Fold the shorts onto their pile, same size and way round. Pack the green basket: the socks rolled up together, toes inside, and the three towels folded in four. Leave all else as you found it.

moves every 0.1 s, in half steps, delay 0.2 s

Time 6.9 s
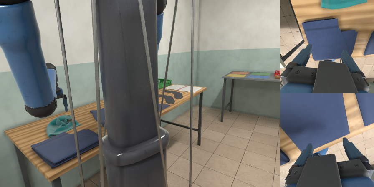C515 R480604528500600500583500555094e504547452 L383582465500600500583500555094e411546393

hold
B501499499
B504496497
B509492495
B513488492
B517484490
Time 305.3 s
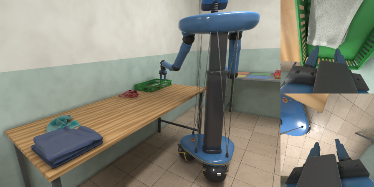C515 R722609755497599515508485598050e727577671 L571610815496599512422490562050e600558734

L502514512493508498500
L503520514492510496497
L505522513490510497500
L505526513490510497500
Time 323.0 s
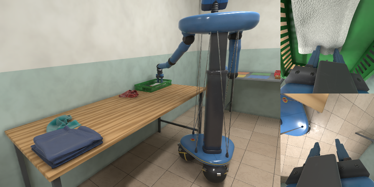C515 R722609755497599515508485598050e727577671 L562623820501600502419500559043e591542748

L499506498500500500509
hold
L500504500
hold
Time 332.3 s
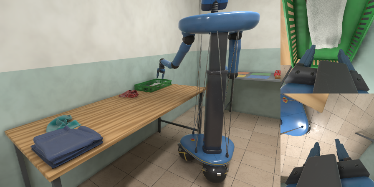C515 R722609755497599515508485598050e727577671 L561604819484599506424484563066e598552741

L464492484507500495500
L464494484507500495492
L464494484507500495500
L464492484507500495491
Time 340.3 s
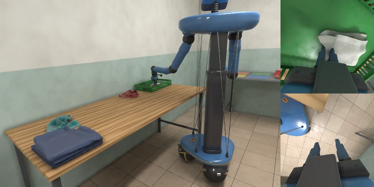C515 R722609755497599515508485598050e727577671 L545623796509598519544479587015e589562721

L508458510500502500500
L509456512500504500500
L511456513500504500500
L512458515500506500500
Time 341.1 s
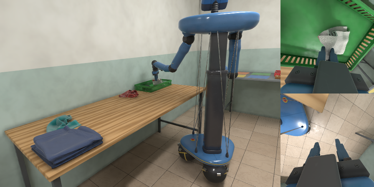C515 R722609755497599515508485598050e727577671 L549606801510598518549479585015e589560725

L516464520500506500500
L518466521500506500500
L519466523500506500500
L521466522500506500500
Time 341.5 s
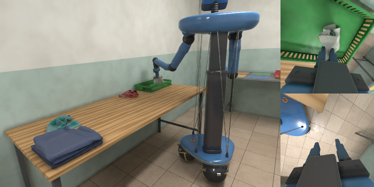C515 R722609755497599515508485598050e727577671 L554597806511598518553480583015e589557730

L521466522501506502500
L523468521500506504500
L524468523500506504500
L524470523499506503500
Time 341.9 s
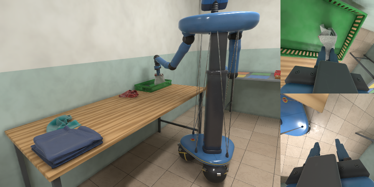C515 R722609755497599515508485598050e727577671 L558589811510598517556481581015e590554734

L524472525499504503500
L524474525499504503500
L526476524499506503500
L528478524500506504500
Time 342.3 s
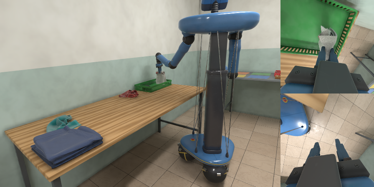C515 R722609755497599515508485598050e727577671 L563584816508598516558482579015e591552738

L527478526500506504500
L524482523
L521486518499504503500
L515490512
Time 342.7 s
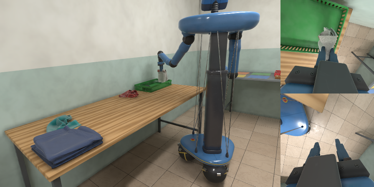C515 R722609755497599515508485598050e727577671 L569579822506599515562485577015e594548744

L509494507501502502500
L503496503
hold
L500498500
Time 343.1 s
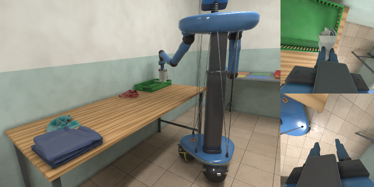C515 R722609755497599515508485598050e727577671 L572577824505599515563485577014e595547745

hold
hold
hold
hold
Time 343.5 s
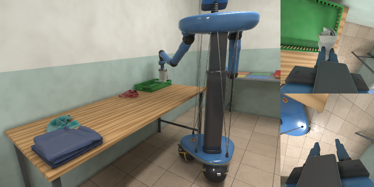C515 R722609755497599515508485598050e727577671 L572577825505599515563485577014e595547746

hold
hold
hold
hold
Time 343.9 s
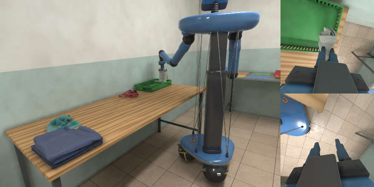C515 R722609755497599515508485598050e727577671 L572577825505599515563485577014e595547746

hold
hold
hold
hold
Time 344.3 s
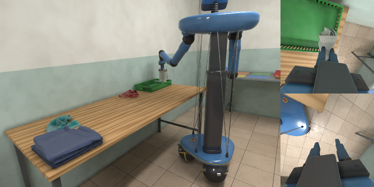C515 R722609755497599515508485598050e727577671 L572577825505599515563485577014e595547746

hold
hold
hold
hold
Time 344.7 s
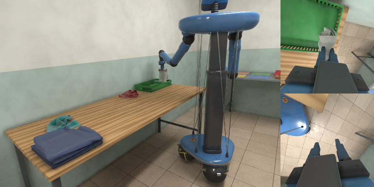C515 R722609755497599515508485598050e727577671 L572577824505599515563485577014e595547746

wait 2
L501504497
L501512497503502497500
L500520494506502493500
L497524491505502492500
L493524486507502491500
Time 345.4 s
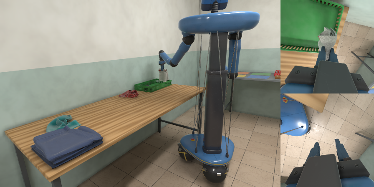C515 R722609755497599515508485598050e727577671 L572579824507598516563483576014e595549744

L489524481507500491500
L485524476507500491500
L481522473507502491500
L481522473505502492500
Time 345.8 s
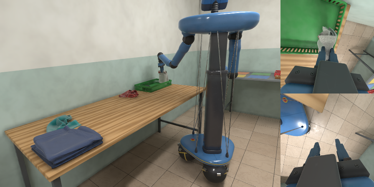C515 R722609755497599515508485598050e727577671 L570584821512597520561477575014e594552740

L482522475504500494500
L483524477504500494500
L485526476504500494500
L485526478504500494500
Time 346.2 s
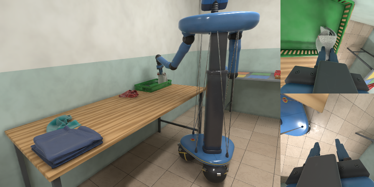C515 R722609755497599515508485598050e727577671 L566590815518595524560470574014e592556732

L483526477505500496500
L483526477505500496500
L483526478505500496500
L486528480505500496500
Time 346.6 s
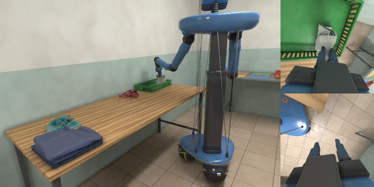C515 R722609755497599515508485598050e727577671 L562596810521594526559466573014e591560727

L484528480507500495500
L484528480507500495500
L484528480506500493500
L486528480
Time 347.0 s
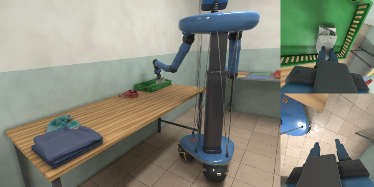C515 R722609755497599515508485598050e727577671 L558603805524593530558462572014e590562723

L484530480505500496500
L485530482507500495500
L484528480507500495500
L486528480507500495500
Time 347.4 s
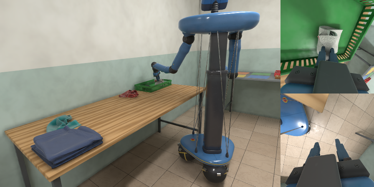C515 R722609755497599515508485598050e727577671 L555609801527591533557458570014e589563719

L486530480507500495500
L485530482505500496500
L485528482505500496500
L488524485505500496500
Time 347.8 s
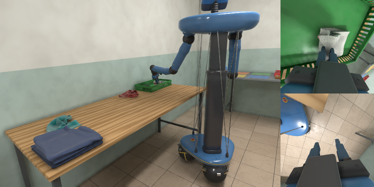C515 R722609755497599515508485598050e727577671 L552615797529589536556454569014e589565716

L491520488
L493514492
L496508495503500497500
hold
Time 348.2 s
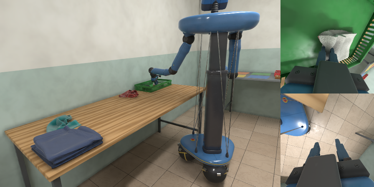C515 R722609755497599515508485598050e727577671 L549621793531587538555451568014e587565714

L499500498
L499500498500500500500
hold
hold
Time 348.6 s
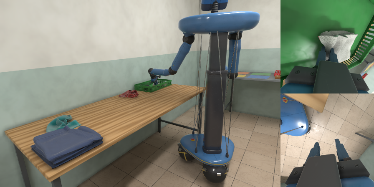C515 R722609755497599515508485598050e727577671 L549622793532587539555450567014e587565714

L500500500
L499500498503500497511
L496500495505500496500
L493500492505500496521
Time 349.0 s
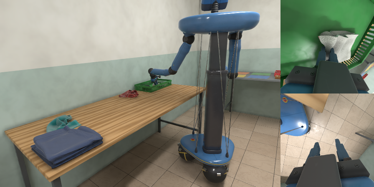C515 R722609755497599515508485598050e727577671 L549622793532586539555450567014e587565714

L491496488
L488488485502500499510
L487476481502500499500
L484466480
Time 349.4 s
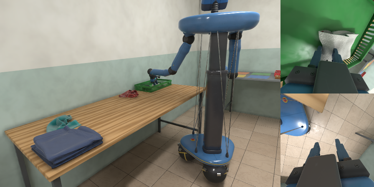C515 R722609755497599515508485598050e727577671 L547622791533585541554447566040e586565713

L488462485498500501500
L490462491495500504503
L491460493493498509500
L492458495490498514500
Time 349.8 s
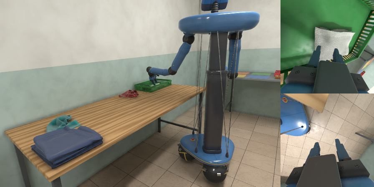C515 R722609755497599515508485598050e727577671 L544613787532586540554449567044e586565711

L495462498489498517500
L494466500489500517500
L495474504492500512500
L496478506493498511497
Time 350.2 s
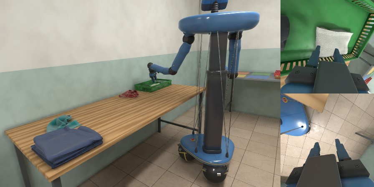C515 R722609755497599515508485598050e727577671 L542606786522591535558459570044e587565712

L499482509493498511497
L501482515493500509500
L503482518495500508500
L504484522495500508497
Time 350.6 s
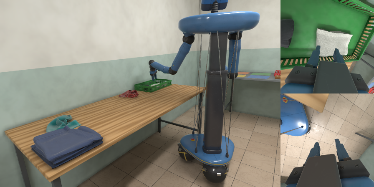C515 R722609755497599515508485598050e727577671 L542601788514595529561469573041e587564715

L505484526495500508500
L507486530495498508500
L508486533495498508500
L510488537496500508496
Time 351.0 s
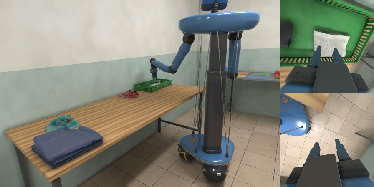C515 R722609755497599515508485598050e727577671 L542597793508596525562475574038e588563719

L513488542496500508500
L514490544496500506500
L516492548498498505500
L516494549498498505497
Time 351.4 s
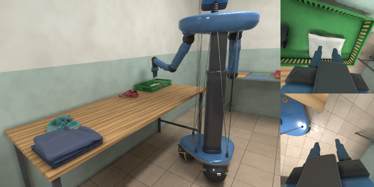C515 R722609755497599515508485598050e727577671 L545595803502598521563482576034e588559727

L515496546498500505500
L512496538
L510498526
L506498517
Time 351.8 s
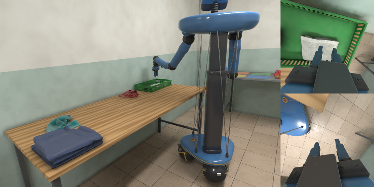C515 R722609755497599515508485598050e727577671 L548594812498598520563486576031e589555733

L503500507
L501498502
hold
hold
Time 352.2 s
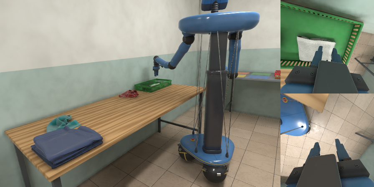C515 R722609755497599515508485598050e727577671 L549594815498598520563485576031e589553736

L503502501497494499500
L508502504495488498505
L513502506494482496500
L516504509492476495510
L519508512492472495500
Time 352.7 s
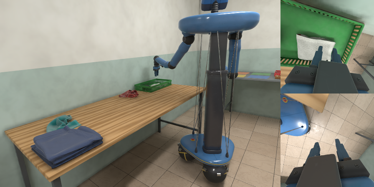C515 R722609755497599515508485598050e727577671 L551594816499599517556487582031e589552737

L521508511492468495516
L521508511492466495500
L521510511492466495505
L521510511492468496500
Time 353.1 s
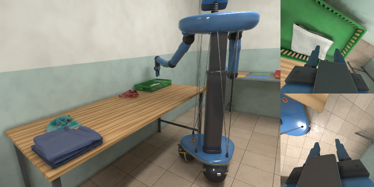C515 R722609755497599515508485598050e727577671 L555596819500600510534491593047e590548742

L521510509493468498505
L521510509495468498500
L519512510495468498505
L518512508496470500500
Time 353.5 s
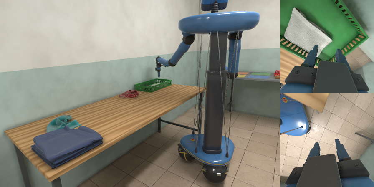C515 R722609755497599515508485598050e727577671 L560599821500600505510495599057e592545745

L518512508496470500505
L516512509497470499500
L515512507498472501505
L517514506498472501500
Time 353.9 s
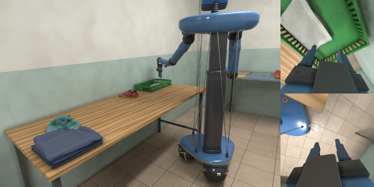C515 R722609755497599515508485598050e727577671 L564602823501600501486499599067e593543748

L515514507498472501504
L515514507499472503500
L515514507500472506503
L513516506500472511500
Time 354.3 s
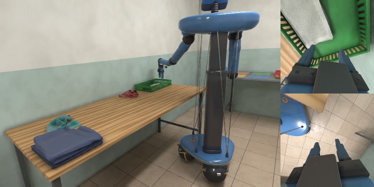C515 R722609755497599515508485598050e727577671 L567605825499600500465500594076e595542750

L512518504500472513504
L513518506502472516500
L515518505501472519504
L512518504501472521500
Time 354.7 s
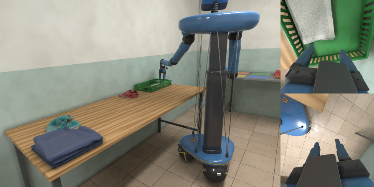C515 R722609755497599515508485598050e727577671 L570609826492600499448496585083e598542750

L510518505501472521500
L510518503503476518500
L507514502502482516503
L504510500500486513500
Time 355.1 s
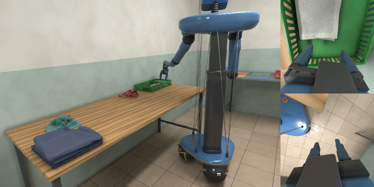C515 R722609755497599515508485598050e727577671 L573613827475597497431485571087e604542752

L503504503501492508500
L502502499
hold
L500500500500500500500
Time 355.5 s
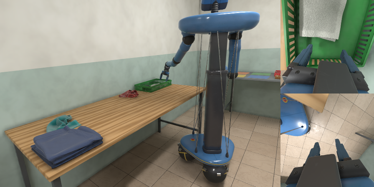C515 R722609755497599515508485598050e727577671 L573615827469595495427480566090e606540754

hold
hold
L502500499500500500494
L501500497498502501480
L503502497499504503500
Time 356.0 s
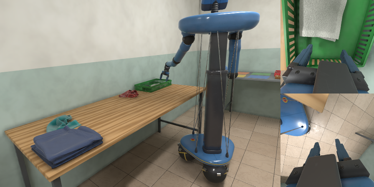C515 R722609755497599515508485598050e727577671 L574615828469595495427480566090e606540754

L505502496497504503464
L507504495495506504500
L507504495497506503474
L507506495497506503500
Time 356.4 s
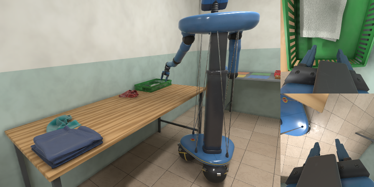C515 R722609755497599515508485598050e727577671 L574615827467594494430480568052e607540754

L507506495495508504483
L507504495497506503500
L505502496497504503495
L503502497
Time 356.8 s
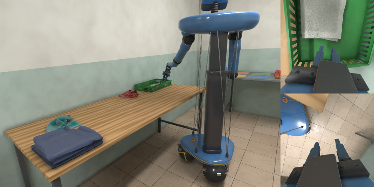C515 R722609755497599515508485598050e727577671 L576617826464593493433480572020e608541754

L502500499498502501500
L502502499500502500500
hold
hold
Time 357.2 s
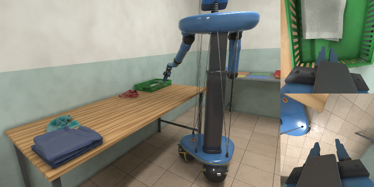C515 R722609755497599515508485598050e727577671 L577617825463593492435480574015e609541754

hold
hold
L497496497501500497503
L496494495502498493509
L495494491502496489500
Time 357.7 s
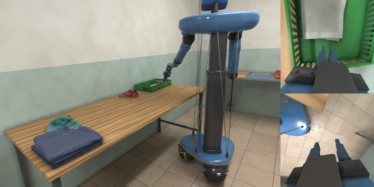C515 R722609755497599515508485598050e727577671 L577617825463593493436480574015e609542753

L492494490501496487517
L489496487502498482500
L489494487504496482509
L489498487506496481500
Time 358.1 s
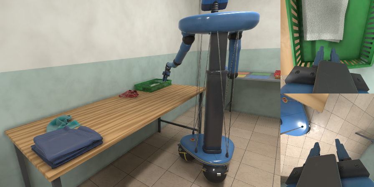C515 R722609755497599515508485598050e727577671 L575616824472596493432485572032e606545750

L489500489505496479500
L489504487505496479500
L489510487505498479500
L491520488506498481500
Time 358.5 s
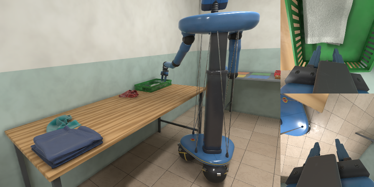C515 R722609755497599515508485598050e727577671 L573616821487599497429493570039e601548746

L490526491505496485500
L495528493
L499526498501500497500
L501522502
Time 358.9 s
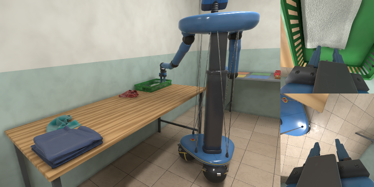C515 R722609755497599515508485598050e727577671 L570621819500600500427500568039e597549744

L500518500
L500514500
L500510500
hold
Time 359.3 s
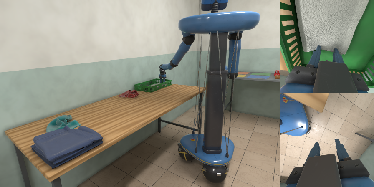C515 R722609755497599515508485598050e727577671 L570625819500600500427500568039e597547745

L502508499
hold
hold
L498508501500500500490
L497508503500500500490
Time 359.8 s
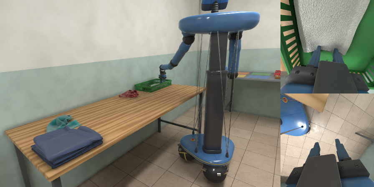C515 R722609755497599515508485598050e727577671 L570625819500600501427500568039e597547746

L497506503500500500490
L495506504
L495508504499500498490
L495506504499500498490
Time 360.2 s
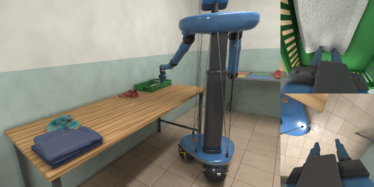C515 R722609755497599515508485598050e727577671 L570625819500600500427499568030e596546747

L496506501500500500490
L496506501500500500490
L496506501500500500493
L494506502500500500494
